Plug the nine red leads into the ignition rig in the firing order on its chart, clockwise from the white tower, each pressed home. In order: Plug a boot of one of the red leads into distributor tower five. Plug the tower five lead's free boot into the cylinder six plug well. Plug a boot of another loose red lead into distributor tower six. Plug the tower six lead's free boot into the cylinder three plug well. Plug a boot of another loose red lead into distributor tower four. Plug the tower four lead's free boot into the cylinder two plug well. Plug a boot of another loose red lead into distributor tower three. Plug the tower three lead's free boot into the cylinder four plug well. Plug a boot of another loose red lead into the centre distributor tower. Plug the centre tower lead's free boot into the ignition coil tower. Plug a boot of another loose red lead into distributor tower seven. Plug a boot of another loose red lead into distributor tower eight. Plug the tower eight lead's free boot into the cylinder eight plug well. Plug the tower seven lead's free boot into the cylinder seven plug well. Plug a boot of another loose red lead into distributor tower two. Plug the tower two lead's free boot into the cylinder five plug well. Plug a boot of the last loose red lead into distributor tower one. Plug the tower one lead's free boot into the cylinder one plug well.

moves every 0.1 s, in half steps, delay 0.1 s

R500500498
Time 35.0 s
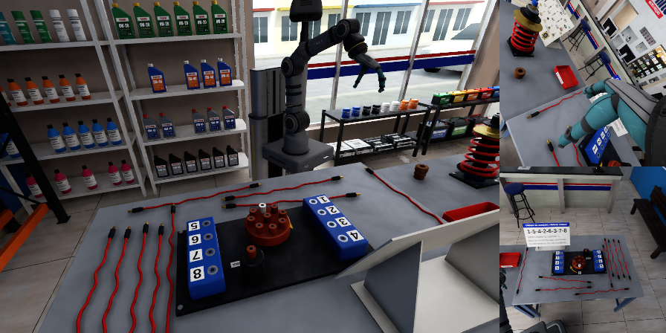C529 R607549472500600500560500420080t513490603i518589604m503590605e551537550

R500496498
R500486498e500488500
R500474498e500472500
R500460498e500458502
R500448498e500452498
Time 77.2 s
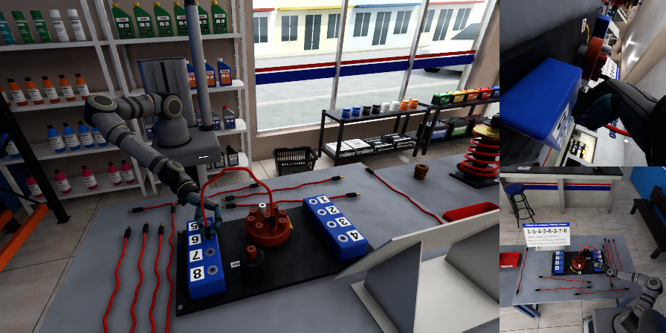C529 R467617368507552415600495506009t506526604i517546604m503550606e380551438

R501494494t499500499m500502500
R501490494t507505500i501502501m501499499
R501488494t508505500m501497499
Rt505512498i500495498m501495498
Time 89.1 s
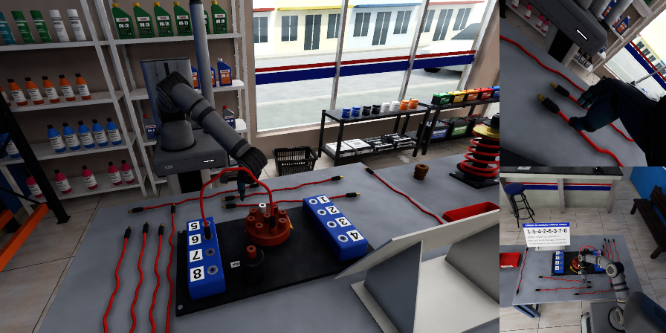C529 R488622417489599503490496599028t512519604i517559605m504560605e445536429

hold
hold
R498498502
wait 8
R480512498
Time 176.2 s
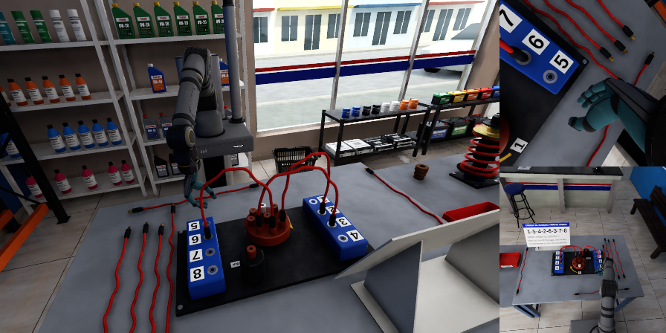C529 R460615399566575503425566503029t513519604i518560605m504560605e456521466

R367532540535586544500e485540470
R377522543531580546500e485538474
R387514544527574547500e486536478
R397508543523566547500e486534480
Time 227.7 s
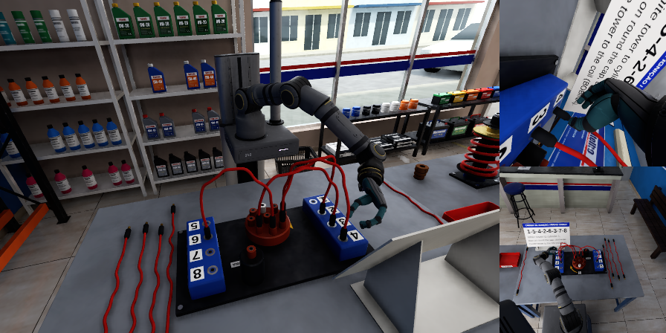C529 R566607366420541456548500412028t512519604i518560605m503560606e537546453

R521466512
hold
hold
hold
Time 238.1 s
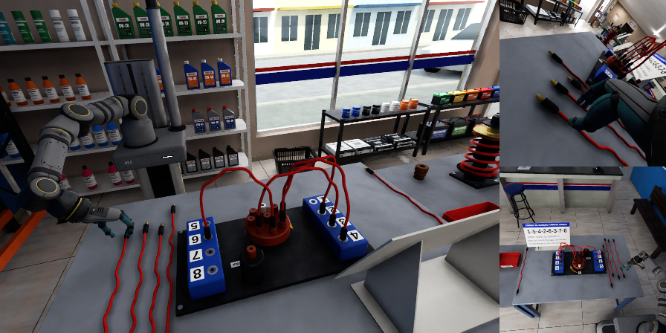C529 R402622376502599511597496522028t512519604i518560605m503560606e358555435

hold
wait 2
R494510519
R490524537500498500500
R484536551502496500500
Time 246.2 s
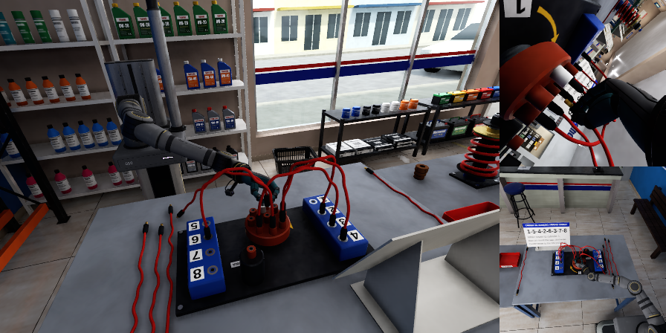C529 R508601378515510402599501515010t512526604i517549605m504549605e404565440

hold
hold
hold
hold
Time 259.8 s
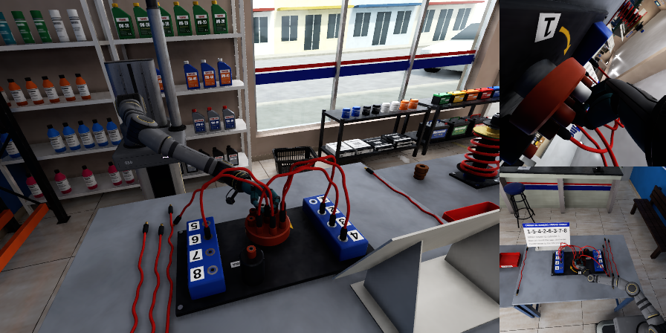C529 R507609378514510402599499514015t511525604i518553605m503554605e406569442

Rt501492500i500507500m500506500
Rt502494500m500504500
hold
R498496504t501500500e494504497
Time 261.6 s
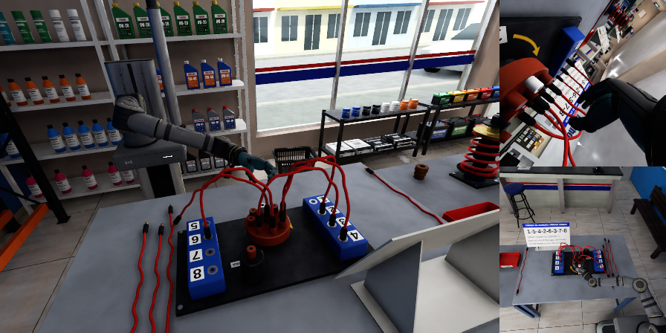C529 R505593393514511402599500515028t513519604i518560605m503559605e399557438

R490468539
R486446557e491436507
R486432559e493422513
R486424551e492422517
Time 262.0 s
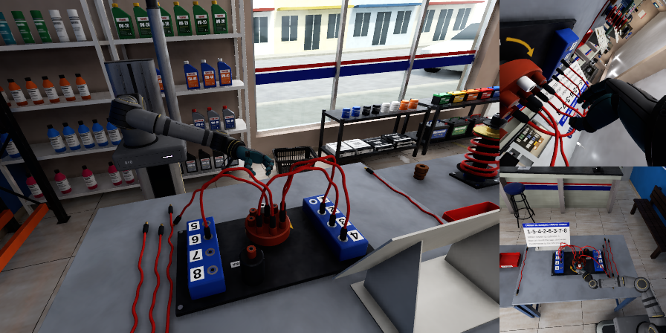C529 R504588399515511402599500515028t513519604i518560605m503559605e398552439

R488424537e493424523
R491432523
R493444513
R495464506
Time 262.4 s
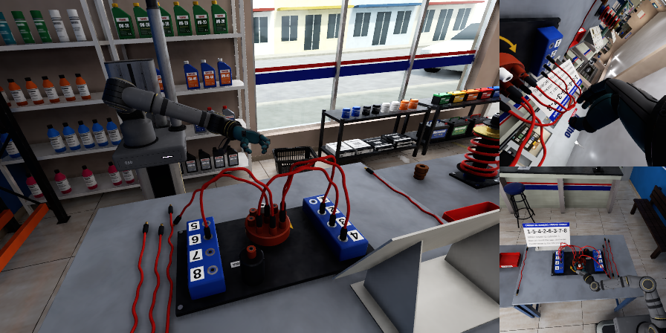C529 R502575407515510402599500515028t513519604i518560605m503559605e397537442

hold
hold
hold
hold
B505505500
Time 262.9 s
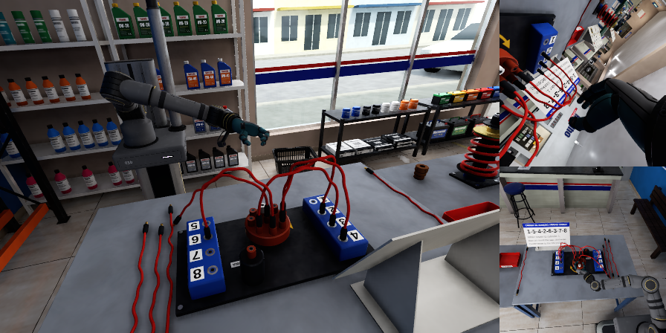C529 R502570408515511402599500515028t513519604i518560605m503559605e396534444

B512515500
B521525499
B529534499
B535541499
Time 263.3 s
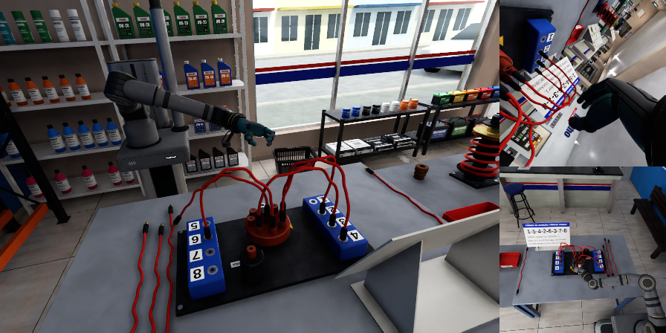C529 R508570405514510402599500515028t513519604i518560605m503559605e403534440

B538546499
B540547499
B539547499
B537544499
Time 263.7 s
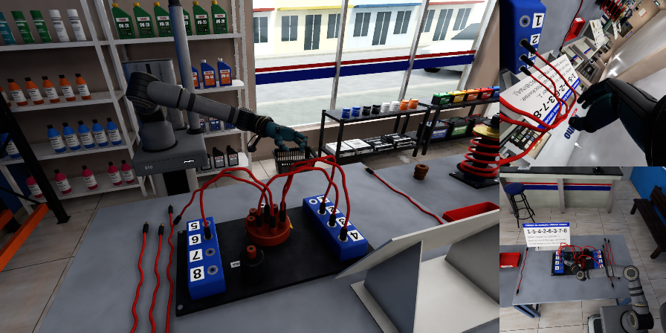C529 R530570393514511402599500514028t513519604i518560605m503559605e424534429

B532538499
B526530499
B517521499
B509511499
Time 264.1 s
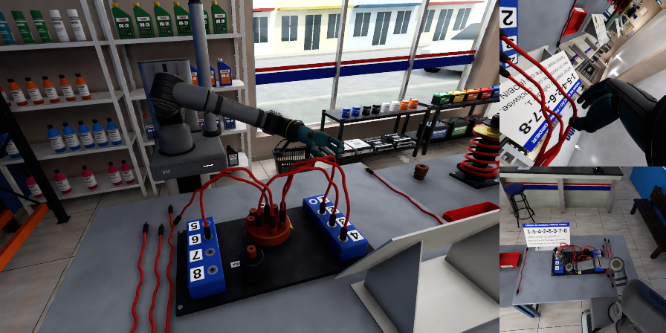C529 R550571382514511402599500514028t513519604i518560605m503559605e444534419

hold
hold
hold
Rt500500501
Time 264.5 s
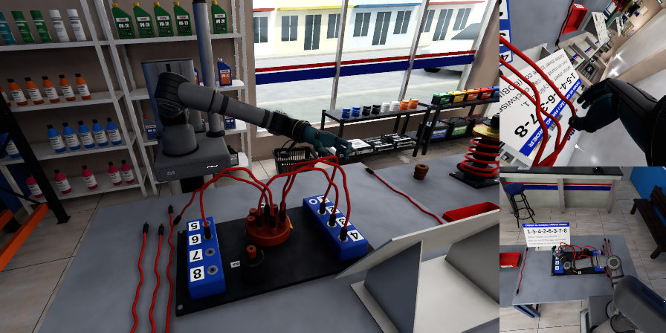C529 R552570381514511402599500514028t513519604i518560605m503559605e447534418

hold
hold
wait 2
R496496498t499500499
R495488493496500496500
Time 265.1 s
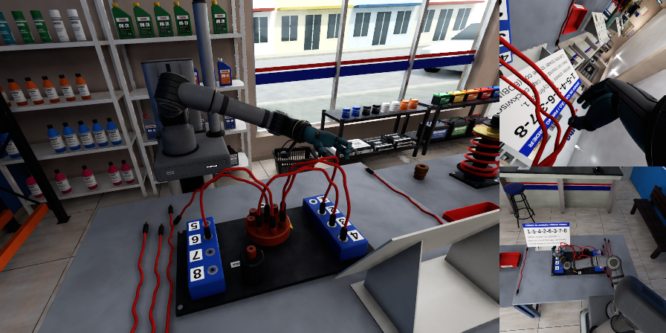C529 R552570381514511402599500514028t513519605i518560605m503559605e447534418

R490476485491500491500
R483460474483500486500e487484505
R473444467478498481500e481474508
R468428464472496477500e475466511
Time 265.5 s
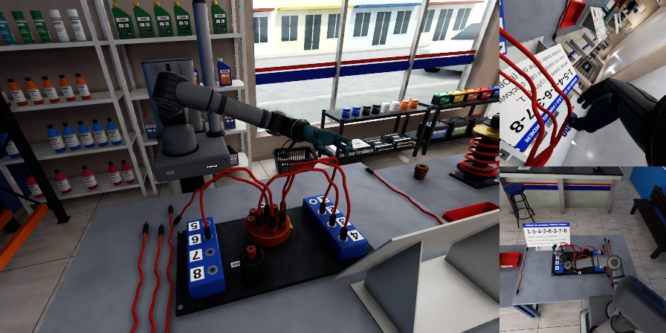C529 R551567379514505401599496514028t512519604i518560605m503559605e445533418

R461416466467492474500e471464511
R455410469463486474500e466460514
R452408481458478475500e462456520
R447410492458470479500e459454526
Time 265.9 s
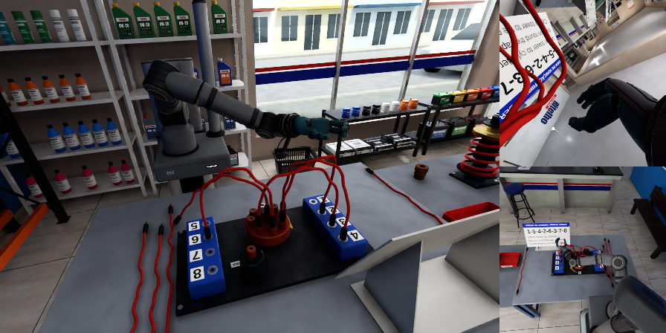C529 R545551372518483403597484521028t512519604i518560605m503559605e440526420

R445420506459462487500e458452532
R442438518462454496500e457450540
R438462530467448508500e459450544
R432488537475446523500e462450550
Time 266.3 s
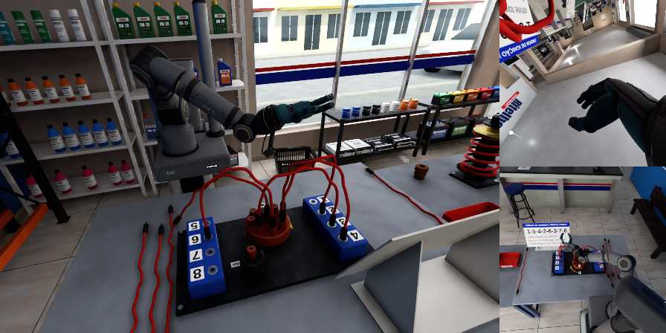C529 R535535373536457417587484546028t512519604i518560605m503559605e432517426

R423518540484446538500e464452556
R411546539494448552500e469456561
R398570535505456565500
R380586529514466574500
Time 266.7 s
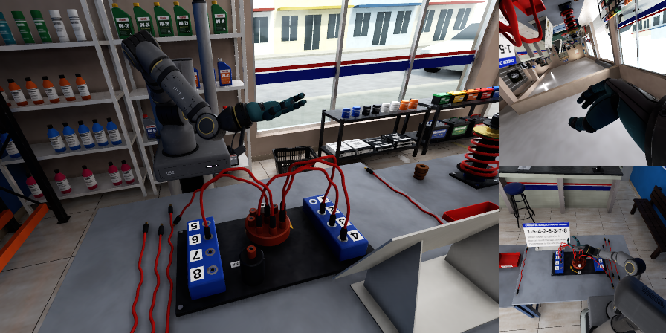C529 R523537382570460441567507574028t512519604i518560605m503559605e425508436

R362596525523478581500
R347598522531488586500
R335594522535500586500
R328584524535510584500
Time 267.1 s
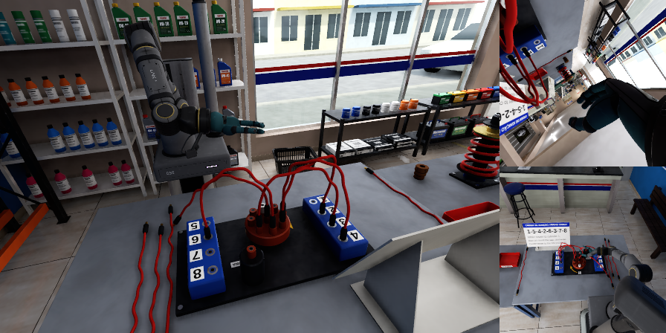C529 R499556388588507452545525586028t512519604i518560605m503559605e423501449

R326572525536518580500
R334556528534522574500
R346542529531526566500
R364530529526526557500
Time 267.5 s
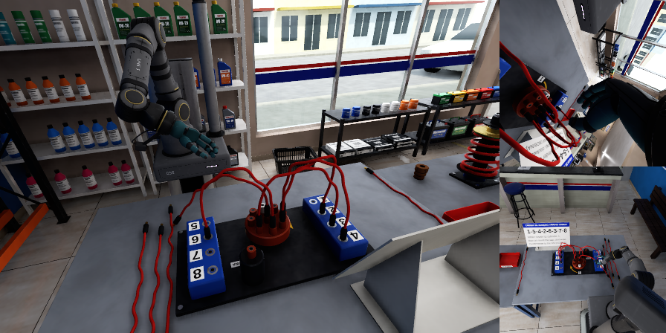C529 R466572392566559452540527588028t512519604i518560605m503559605e424498460

R388520528523524547500
R413512523518520536500
R440506518511514525500
R467502508506508515500
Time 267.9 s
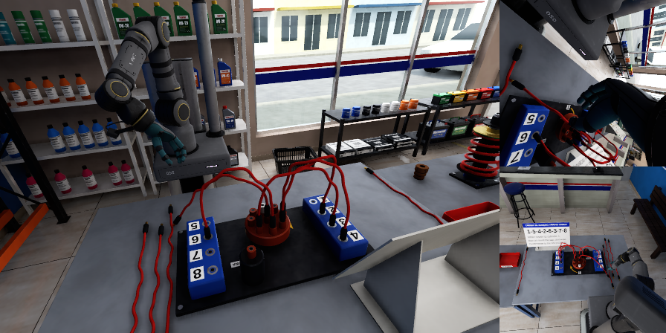C529 R443577398536582455545527585028t512519604i518560605m503559605e425497466

R488500503
hold
hold
hold
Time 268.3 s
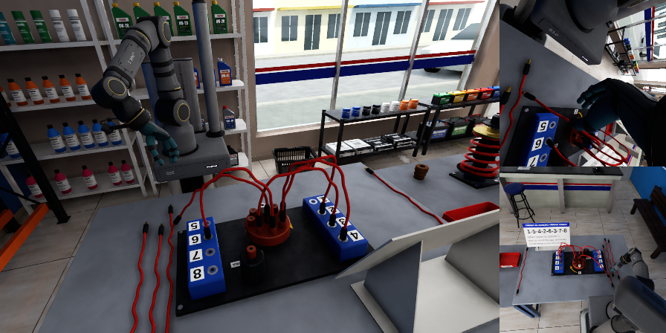C529 R438577399529585456547528584028t512519604i518560605m503559605e425497467

hold
hold
R502502498
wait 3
R500536498
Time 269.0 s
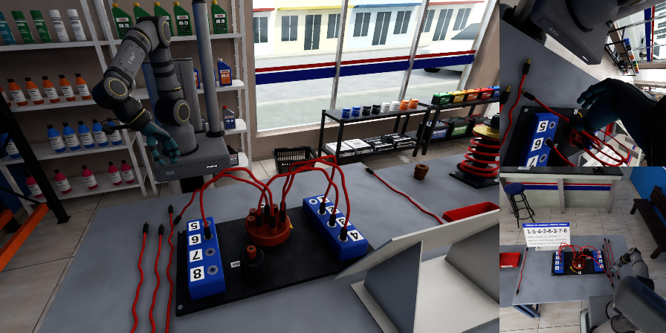C529 R439578399529585456546528584028t512519604i518560605m503559605e425497467

R500572498
R500596498
R498598500
R498598500e464516442
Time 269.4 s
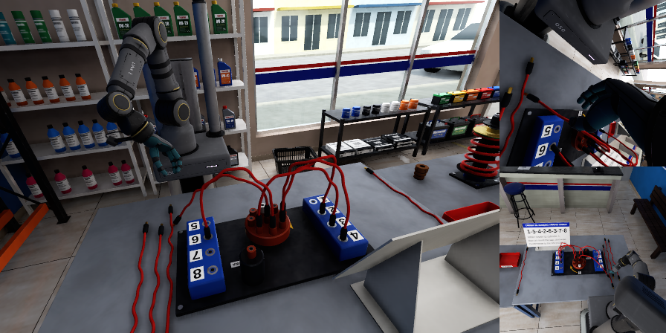C529 R439588399529585456546528584028t512519604i518560605m503559605e423498462

R500598500
R500598500
R500592500
R498562500
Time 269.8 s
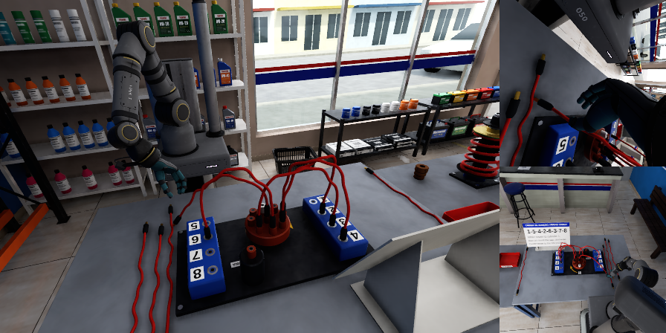C529 R439607399529585456546527584028t512519604i518560605m503559605e416502450

hold
hold
hold
hold
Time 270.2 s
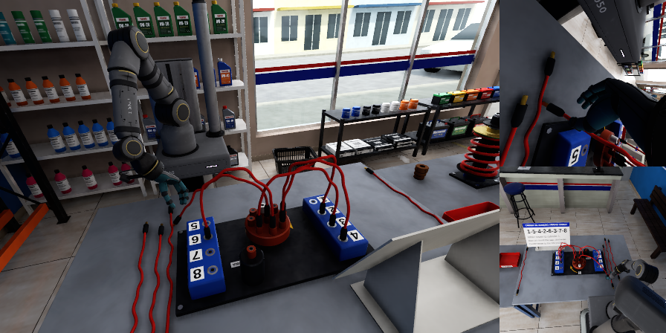C529 R439615399529585456546528584028t512519604i518560605m503559605e413505444

hold
hold
R492518495500500496500
R487536493499502494500
R483550488499502494500
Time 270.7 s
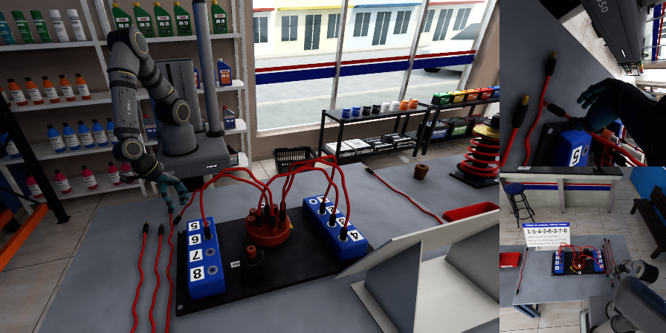C529 R438617399530585456547527584028t512519604i518560605m503559605e413505443

R487552487498502496500
R496546485498500496500
R502536486
R503520492e502514480
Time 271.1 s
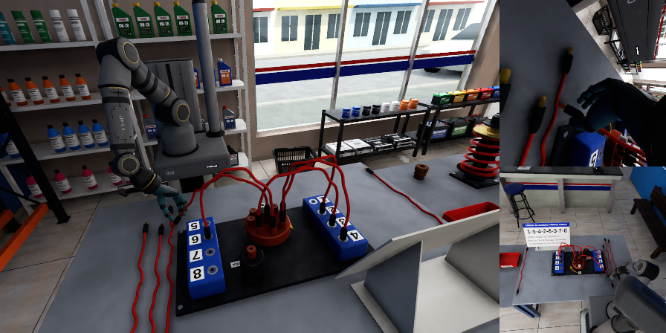C529 R436626396533583455548526584028t512519604i518560605m503559605e407511436

hold
hold
hold
hold
hold
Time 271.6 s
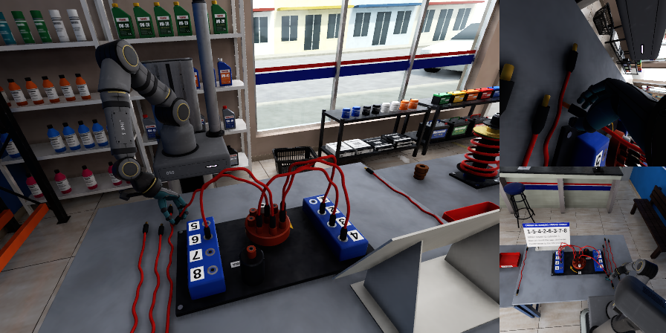C529 R437628396533583455548526583028t512519604i518560605m503559605e408513433

Rt501504500i500495500m500495500
hold
Ri500495500m500494500
Rt500503501i500495500m500494500
Rt500503501i500495500m500494500
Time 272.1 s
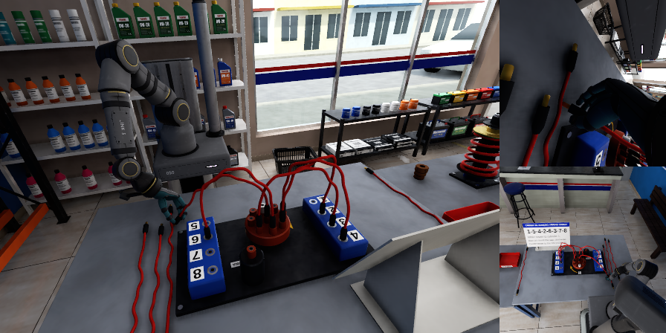C529 R437628396533583455548526583019t513522604i518555605m503554606e408513433

Rt500504500i500495500m500494500
Rt500506500i500495500m500494500
Rt500502500i500495500m500499500
Rt500509497i499496498m500497498
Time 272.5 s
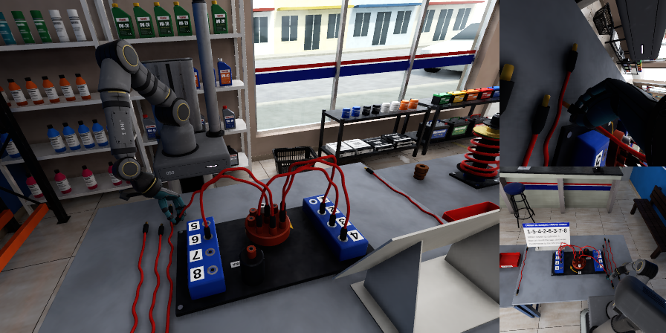C529 R437628396533583455548526583012t513524605i518550606m503548606e408513433

Rt501518494i499491496m501495496
Rt502524490i499488494m501492495
Rt502522491m501492496
Rt502522492i499487495
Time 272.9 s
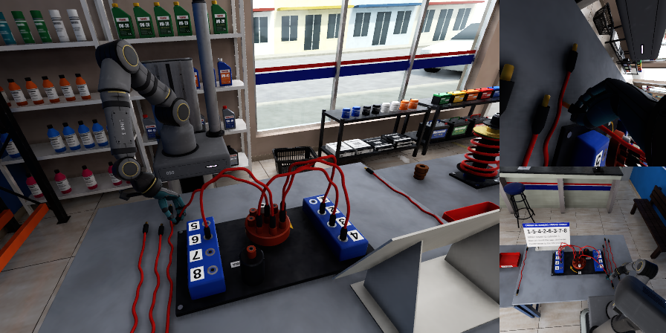C529 R437628396533583455548526583010t513527604i518549605m504548605e408513433

Rm500491496
hold
hold
R500472496
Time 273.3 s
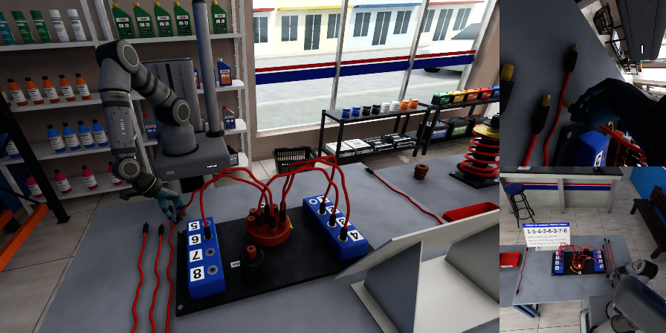C529 R437628396533583455548526583010t513527604i518549605m503548605e408513433

R503440494500500496500
R505408490499500492500
R509392487499500490500
R512380483497500488500
